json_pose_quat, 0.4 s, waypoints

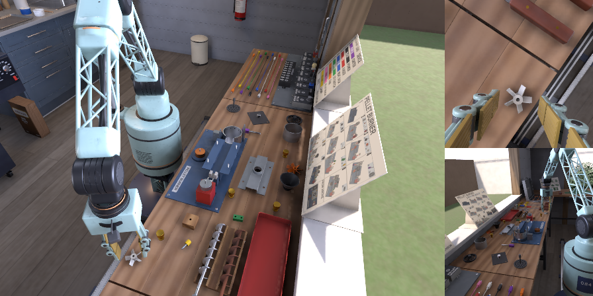R -718 -333 54, 0 0 -100, -43 90 0, 67. Base. Camera -1009 -691 823, 72 20 -66, 30 -95 3
{"arm": {"position": [-0.718, -0.333, 0.054], "rotation": [0.002, 0.219, -0.976, 0.000], "gripper": 0.067}, "base": [0.000, 0.000, 0.000]}

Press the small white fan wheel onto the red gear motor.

{"arm": {"position": [-0.718, -0.333, 0.043], "gripper": 0.064}}
